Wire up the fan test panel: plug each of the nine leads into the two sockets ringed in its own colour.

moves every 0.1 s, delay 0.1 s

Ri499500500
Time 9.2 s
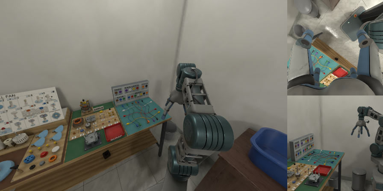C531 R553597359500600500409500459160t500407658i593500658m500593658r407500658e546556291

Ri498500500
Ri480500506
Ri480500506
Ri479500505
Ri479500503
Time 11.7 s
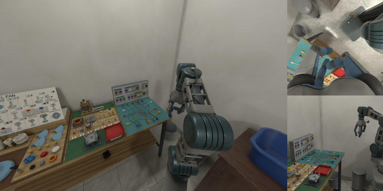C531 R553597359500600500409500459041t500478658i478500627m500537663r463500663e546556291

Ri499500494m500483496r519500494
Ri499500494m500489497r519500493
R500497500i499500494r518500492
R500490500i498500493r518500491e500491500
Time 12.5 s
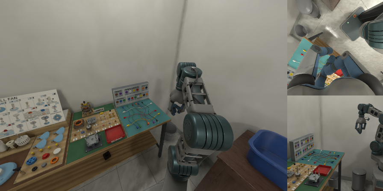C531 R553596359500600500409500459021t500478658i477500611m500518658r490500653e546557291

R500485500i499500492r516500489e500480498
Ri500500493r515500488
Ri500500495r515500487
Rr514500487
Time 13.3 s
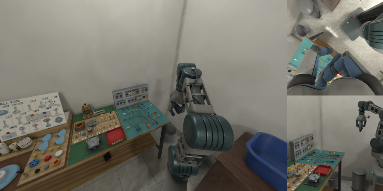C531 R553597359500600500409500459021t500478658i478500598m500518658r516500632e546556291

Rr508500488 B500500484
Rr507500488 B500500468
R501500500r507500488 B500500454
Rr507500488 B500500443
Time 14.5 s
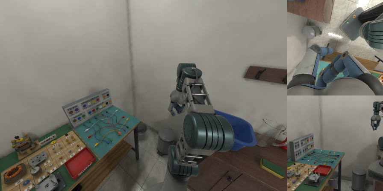C531 R553597359500600500409500459021t500478658i478500595m500518658r518500623e545556291

B500500474
R499500500 B500500488
R498500500r507500487 B504500498
B512500501
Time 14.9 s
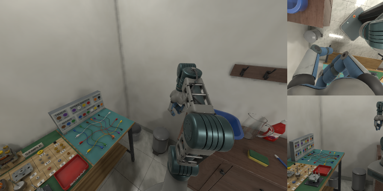C531 R553597359500600500409500459021t500478658i478500595m500518658r518500623e546556291

R499500501 B523500501
B533500501
Rr507500487 B542500501
B550500500
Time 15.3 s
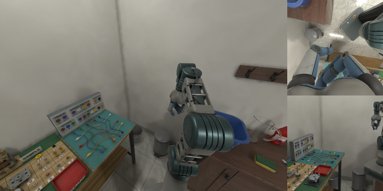C531 R553597359500600500409500459021t500478658i478500595m500518658r518500623e546556289

B557500500
B562500500
B565500500
B567500500
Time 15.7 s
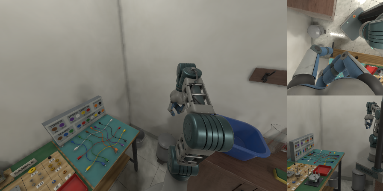C531 R553597359500600500409500459021t500478658i478500595m500518658r518500623e547556288

Rr507500487 B568500500
B566500500
B563500500
B558500500
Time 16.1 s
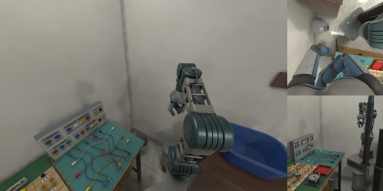C531 R553597359500600500409500459021t500478658i478500594m500518658r518500623e547556288

B552500500
B544500500
B536500500
B526500500
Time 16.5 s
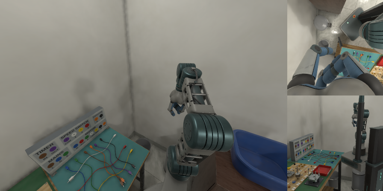C531 R553597359500600500409500459021t500478658i478500594m500518658r518500623e547556289

B516500500
B506500501
B501500508
B499500521
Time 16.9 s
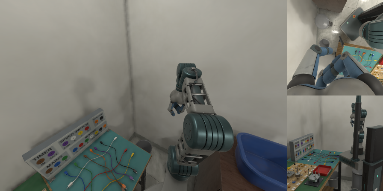C531 R553597359500600500409500459021t500478658i478500594m500518658r518500623e546556291

R499500501 B500500536
B500500549
B500500559
R499500500r507500487 B500500566
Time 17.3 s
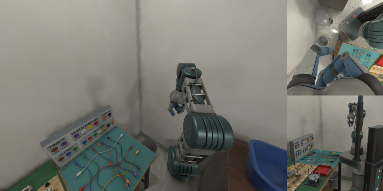C531 R553597359500600500409500459021t500478658i478500594m500518658r518500623e547556291

B500500571
R499500500 B500500574
B500500574
B500500571
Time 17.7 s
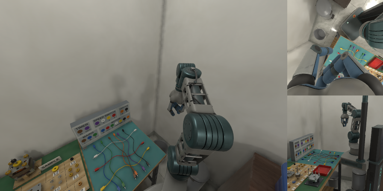C531 R553597359500600500409500459021t500478658i478500594m500518658r518500623e547556291

B500500565
B500500557
B500500546
R501500500 B500500533
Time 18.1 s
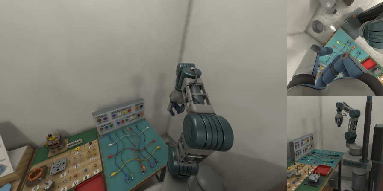C531 R553597359500600500409500459021t500478658i478500594m500518658r518500623e546556291

B500500519
hold
R501500500
hold
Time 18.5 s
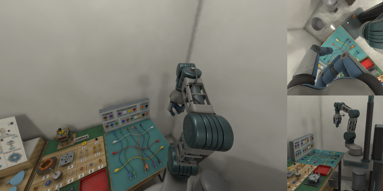C531 R553597359500600500409500459021t500478658i478500594m500518658r518500623e546556291

hold
hold
hold
R500500500500501500500
R499501501500503500500
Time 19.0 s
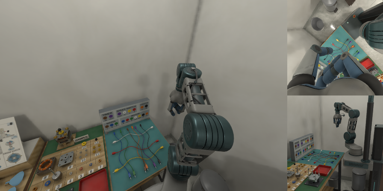C531 R553597359500600500409500459021t500478658i478500594m500518658r518500623e546556291

R497503502501506500500
R495504503502508500500e504500497
R494505504502511500500e507500497
R494507504502514501500e506500497
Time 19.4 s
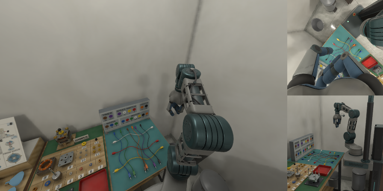C531 R552598360500600501406501466021t500478658i478500594m500518658r518500623e546556291

R492508505503516501500e505501497
R490509505503519501500e506501496
R489510505503521502500e508500496
R487511506504524502500e509500495
